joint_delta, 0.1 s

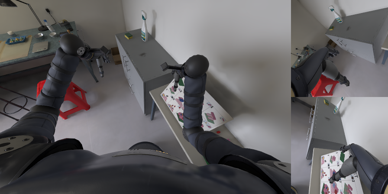R joints 26 -1 -17 125 -5 -115 14, 494 -124 1088, 0 0 -100, 100 0 0, 96, tips 15 -12 123, 23 106 124, 6 106 125, -10 40 66, -21 39 60. L joints 36 42 -18 117 40 -98 31, 537 281 1111, 0 0 -100, -100 0 0, 96, tips 15 12 123, 21 -106 124, 4 -106 125, -13 -107 122, -28 -104 102. Torso joints 812. Base. Camera 118 6 1508, 52 5 -85, 9 -100 0

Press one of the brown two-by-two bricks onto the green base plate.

R500500500501500500500500t500500500i499500500m499500500r500500500l500500500 L500499499501499500501500 B500500429
